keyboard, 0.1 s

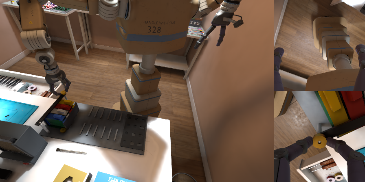R -366 569 492, 0 100 0, -64 0 -77, 19, tips 0 -18 146, 0 18 146. L 380 251 588, 0 100 0, -93 0 -38, 126, tips 0 75 146, 0 -74 147. Base. Camera 689, 8 72 69, 99 -11 0

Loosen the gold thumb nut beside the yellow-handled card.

R> w1 q2 x15 thumb 0 1 0 index 0 -1 0
